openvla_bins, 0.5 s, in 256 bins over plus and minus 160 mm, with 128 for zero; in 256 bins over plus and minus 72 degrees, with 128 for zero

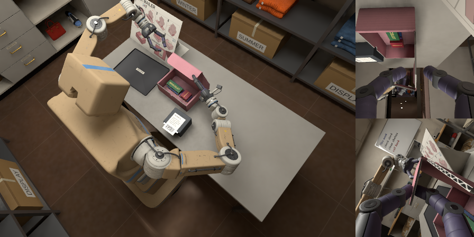R 90 -216 1090, -51 -82 26, 37 7 93, 0, tips 0 -9 145, 0 5 146. L -94 -419 1211, 63 72 29, 68 -69 25, 24, tips 0 21 146, 0 -20 147. Base. Camera 1125, -9 -40 -91

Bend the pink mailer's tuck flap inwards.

126 125 114 96 101 144 45 128 103 134 128 157 137 128 128 128 128 128 128 48 128 128 128 128 128 128 128 128 128
